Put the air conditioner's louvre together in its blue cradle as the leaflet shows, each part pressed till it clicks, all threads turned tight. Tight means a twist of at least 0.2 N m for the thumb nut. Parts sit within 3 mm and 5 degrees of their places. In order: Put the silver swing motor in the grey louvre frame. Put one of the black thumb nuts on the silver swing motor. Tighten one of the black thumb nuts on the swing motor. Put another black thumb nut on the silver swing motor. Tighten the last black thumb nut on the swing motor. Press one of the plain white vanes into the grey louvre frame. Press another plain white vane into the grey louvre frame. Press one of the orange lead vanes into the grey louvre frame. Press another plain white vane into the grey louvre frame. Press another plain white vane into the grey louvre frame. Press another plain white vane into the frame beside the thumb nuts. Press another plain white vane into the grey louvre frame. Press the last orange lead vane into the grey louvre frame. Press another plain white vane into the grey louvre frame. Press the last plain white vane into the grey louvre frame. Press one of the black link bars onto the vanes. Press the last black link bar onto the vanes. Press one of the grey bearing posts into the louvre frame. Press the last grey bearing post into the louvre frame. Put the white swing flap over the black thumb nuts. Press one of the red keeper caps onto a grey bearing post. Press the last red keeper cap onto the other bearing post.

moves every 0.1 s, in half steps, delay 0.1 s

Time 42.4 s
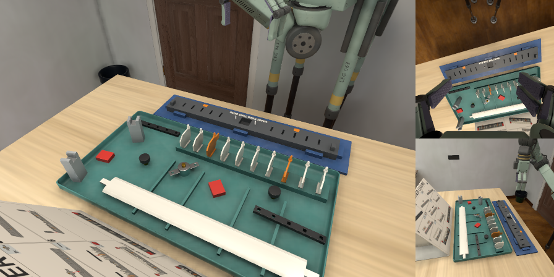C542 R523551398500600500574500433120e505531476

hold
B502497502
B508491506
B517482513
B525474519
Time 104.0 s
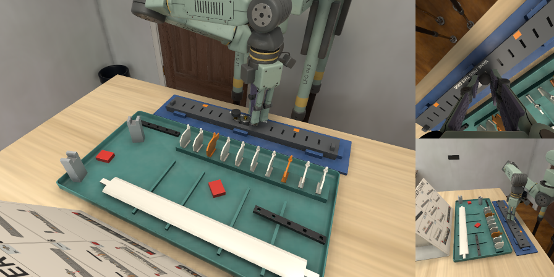C542 R530599386499600500516500401024e462546444

R500500500499624498500e499502503
R499500498499624498500e496510497
R499500498500626500500e498502501
R500500500500626500500e501498502
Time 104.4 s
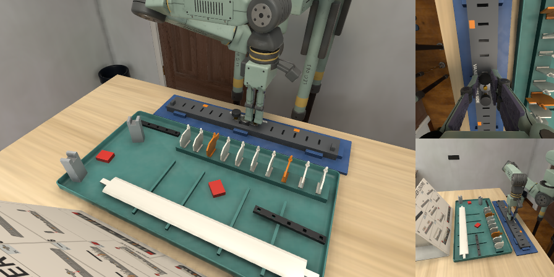C542 R531599386500600500433500425024e462547444

R500500500498626501500e501498502
R499500498498622501500e499502498
R499500498500622500500e500498500
R499500498500622500500e499502498
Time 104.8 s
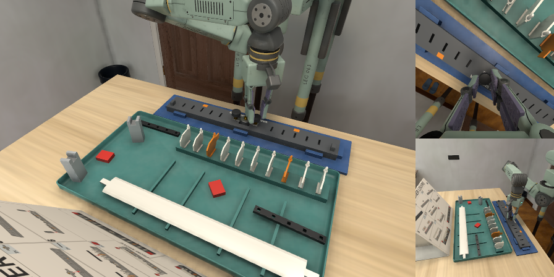C542 R531599386500600500400500507024e462547444

R497500499500622500500e497504499
R497500499500626500500e500496504
R497500499500624500500e501494506
R498500501500622500500e498504501
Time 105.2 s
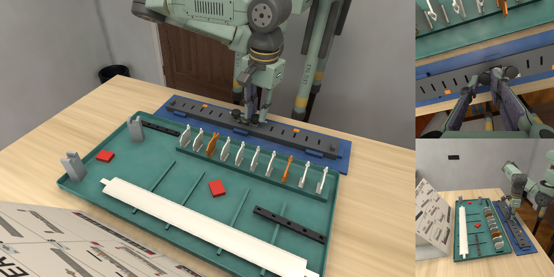C542 R531599386500600500434500575024e462546444

R498500501500622500500e506484511
R500500500500618500500
R498500501500574500500
R498500501500530500500
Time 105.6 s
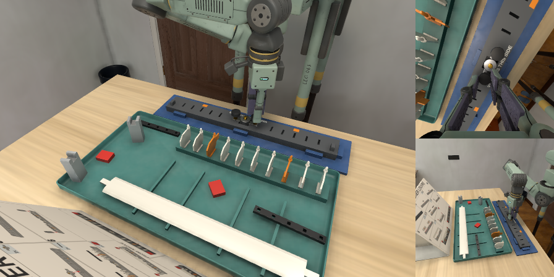C542 R531599386500600500522500598024e465540448

hold
hold
R500500500498450501510e485536481
R500500500498400501509
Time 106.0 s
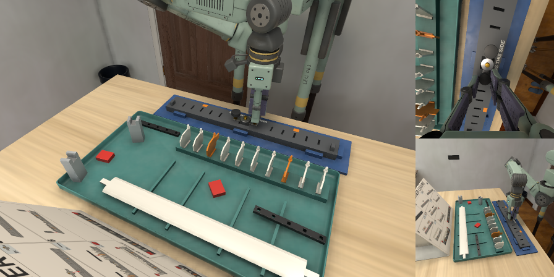C542 R531599386500600500524500597024e464542447

R500500500500378500500
R500500500501376502500e480574454
R500500500501378502500e489550467
R500502500501378502500e496522484
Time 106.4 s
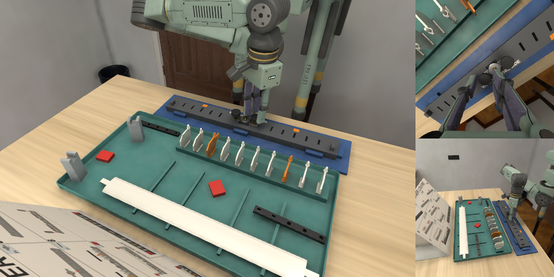C542 R530599386500600499450501587033e460554440

R501500502501378502500e499506494
R501500502500378500500e500500500
R500500500500376500500e500496504
R500500500500378500500e501492506
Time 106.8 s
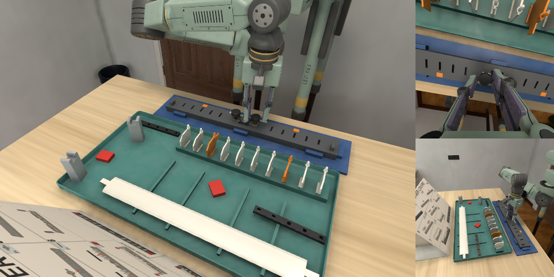C542 R531599386500600500400500504033e459557438

R500500500500378500500e499504498
R500500500500376500500e498506496
R500500500500376500500e499502498
R500500500498378501500e502494504
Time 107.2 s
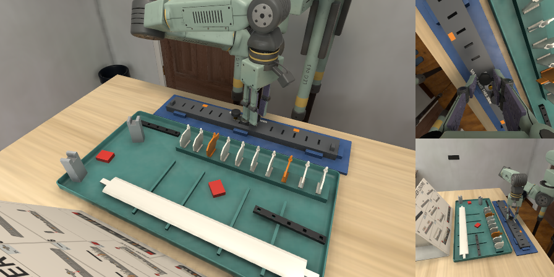C542 R531599386500600500433500425033e459557438

R500500500498376501500e502502499
R500500500500376500500e499504498
R499500498501376502500e500498500
R500500500501378502500e501494502
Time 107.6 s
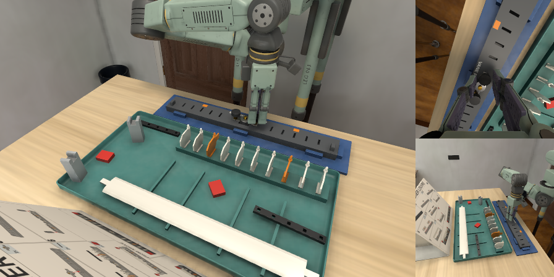C542 R531599386500600500517499401033e459557438

R500500500500378500500e500496504
R500500500500374500500e499504498
R500500500500376500500e499502498
R500500500500378500500e502494504
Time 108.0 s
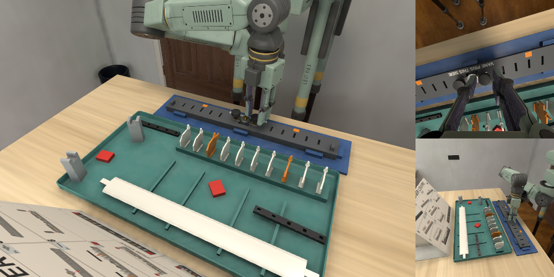C542 R531599386500600499588500452033e459557438

R500500500500378500500e501496502
R500500500499378503500e499508494
R500500500499376503500
R500500500500392500485e495552469
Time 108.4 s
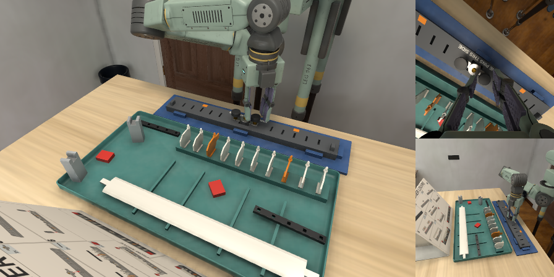C542 R530599386500600499593501537033e459560436

R500500500500476500500
R500500500500566500500
R501500502500612500500e510432540
R500500500500622500500
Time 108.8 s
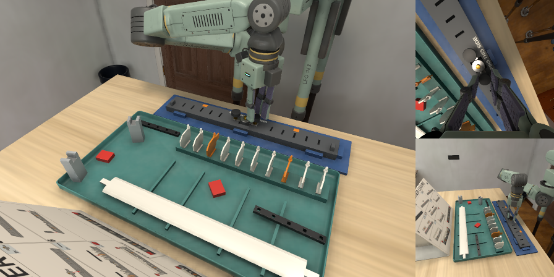C542 R530599386500600499593500537025e459556439

R500500500500626500500
R500500500499624498500e512458527
R500500500499622498500e505488509
R500500500499622498500e498504501
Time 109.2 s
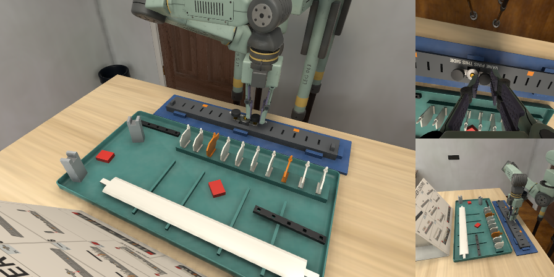C542 R530599386499600499591500459024e462547444

R500500500499622498500e497506499
R500500500499622498500e500498504
R500500500499622498500e500498504
R502500499499622498500e498504501
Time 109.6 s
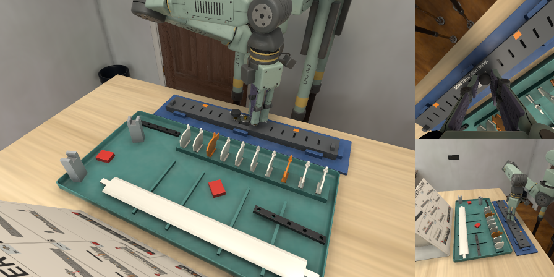C542 R530599386499600500526500403024e462546444

R502500499497622499500e496510497
R502500499497622499500e499500503
R500500500497624499500e500498504
R500500500499622498500e500500504
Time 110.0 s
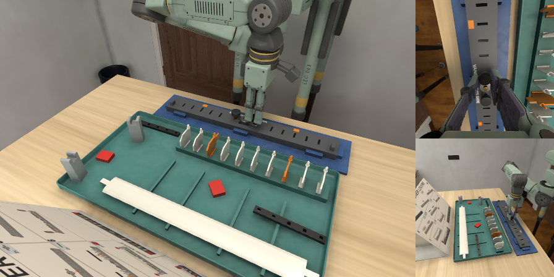C542 R531599386500600500433500426024e462546444

R500500500499624498500e499508498
R500500500500622500500e499502498
R500500500500622500500e500500500
R500500500500622500500e500500500
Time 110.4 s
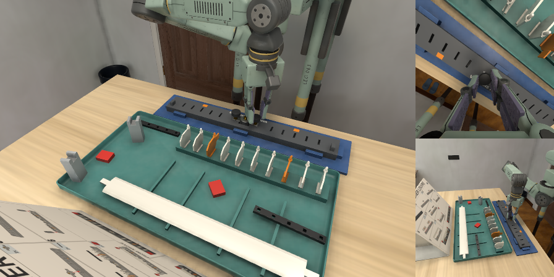C542 R531599386500600500400500495024e462547444

R500500500500622500500e501496502
R500500500500624500500e501496502
R500500500500626500500e499504498
R500500500500624500500e501498502
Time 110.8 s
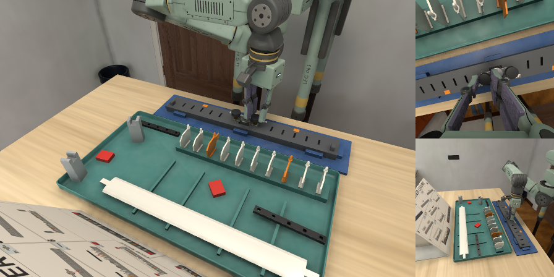C542 R531600386500600500433500574024e462546444

R500500500499622498500e504490507
R500500500499614498500
R500500500500576500500e510468519
hold
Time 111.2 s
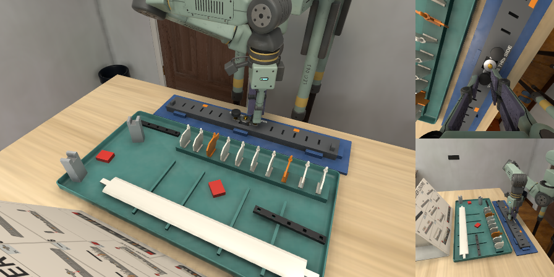C542 R531600386500600500522500598024e464542447

hold
R500500500500500500500
R500500500500492500510
R500500500500452500509
